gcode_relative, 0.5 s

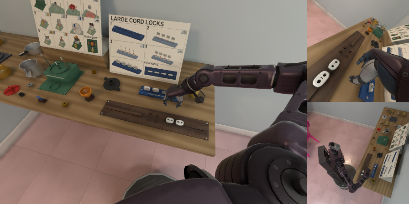R 396 -233 61, -7 5 -100, 59 80 0, 25, tips 13 13 105, 13 65 105, 6 37 62, -8 34 55, -18 33 50. Base. Head -22 54. Camera 118 -30 551, 54 -22 -81, -38 -93 0

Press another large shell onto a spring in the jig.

G91 G1 X-51.8 Y-8.9 Z-8.9 A12.3 B16.3 C1.8 S25.0
